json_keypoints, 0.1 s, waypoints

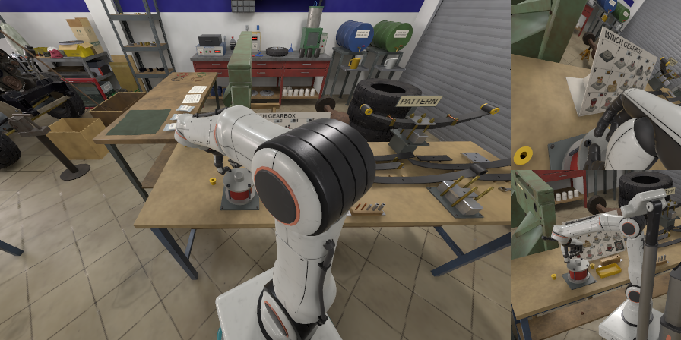R 563 -19 130, 0 0 -100, 35 -94 0, 4, tips 24 48 154, 26 86 156, 9 62 105, -14 57 93, -31 55 84. Base. Camera 16 122 650, 66 -31 -69, -42 -91 0
{"arm": {"points": [563.2, -19.5, 249.6, 559.2, -7.8, 129.6, 567.7, -30.7, 129.6], "thumb": [24.5, 48.1, 154.3], "index": [25.6, 85.5, 156.4], "middle": [9.3, 62.1, 105.3], "ring": [-13.6, 57.1, 93.3], "little": [-30.6, 55.5, 84.3]}, "base": [0.0, 0.0, 0.000]}

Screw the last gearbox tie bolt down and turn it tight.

{"arm": {"points": [568.4, -17.5, 231.3, 565.1, -7.4, 111.3, 572.4, -27.0, 111.2], "thumb": [24.5, 50.6, 153.8], "index": [25.6, 83.5, 155.9], "middle": [9.2, 61.5, 105.1], "ring": [-13.7, 57.1, 93.9], "little": [-30.3, 55.5, 84.4]}}
